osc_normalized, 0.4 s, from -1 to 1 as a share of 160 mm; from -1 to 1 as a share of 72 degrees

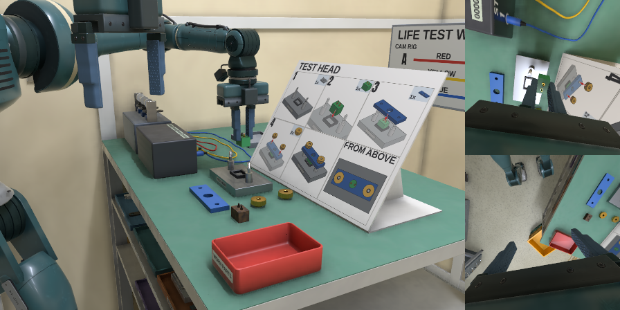R 414 42 1109, 0 0 -100, 0 100 0, 110. L 376 467 954, 0 1 -100, 63 78 1, 21. Base. Camera 776 -362 1178, -44 85 -29, 89 46 -1

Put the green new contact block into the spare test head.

[0.000, 0.000, 0.000, 0.000, 0.000, 0.000, -1.00, 0.085, -0.271, -0.215, 0.001, 0.001, 0.007, 0.99, 0.000, 0.000, 0.000]
